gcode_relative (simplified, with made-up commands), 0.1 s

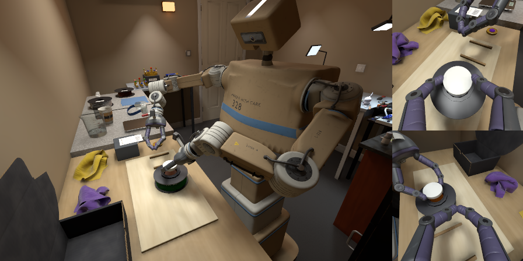R 461 -181 132, 42 64 -64, 83 -55 0, 0, tips 0 -8 146, 0 5 147. L 439 -72 96, 27 -69 -67, -93 -37 0, 50, tips 0 34 146, 0 -33 146. Base. Camera 665 495 542, -47 -76 -45, -84 54 -3

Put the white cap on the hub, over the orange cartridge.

T2 G91 G1 X0.2 Y0.0 Z-4.0 A0.0 B0.0 C0.0 S35.0
